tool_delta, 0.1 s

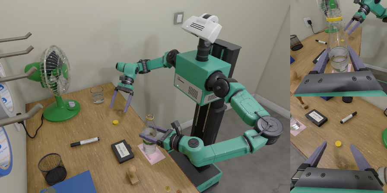R -148 618 788, -31 71 -64, -90 -1 44, 80. L 5 590 586, -77 21 60, 61 0 79, 57. Camera 701, 0 57 82, 100 0 0

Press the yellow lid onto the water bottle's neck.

R500500499 L500500501500500500495
